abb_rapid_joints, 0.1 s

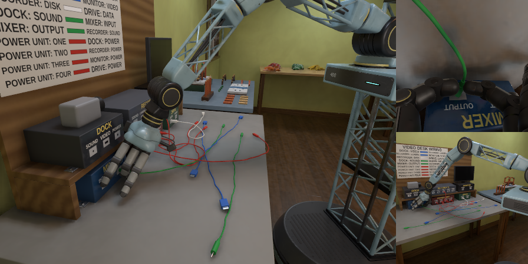R joints -9 68 5 72 -18 14 -52, 978 194 27, 45 8 -89, 15 98 16, 4, tips 0 -16 157, 30 108 171, 0 12 158, -30 95 176. Torso joints 582. Camera 848 884 421, -12 -93 -35, -99 12 2
MoveAbsJ [-9.4,67.6,4.9,71.7,-18.4,14.0,-52.4], vmax, fine, tool0;
g_MoveTo 4.4;
Set_thumb [0.0,-16.2,157.1];
Set_index [30.3,107.7,170.5];
Set_middle [0.0,11.5,158.1];
Set_ring [-30.3,94.7,175.9];
Set_torso [582.3];

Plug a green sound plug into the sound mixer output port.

MoveAbsJ [-8.8,68.3,5.6,70.0,-18.7,15.0,-53.2], vmax, fine, tool0;
g_MoveTo 0.0;
Set_thumb [0.0,1.9,145.2];
Set_index [30.3,107.9,170.4];
Set_middle [0.0,-15.5,140.1];
Set_ring [-30.3,94.2,176.1];
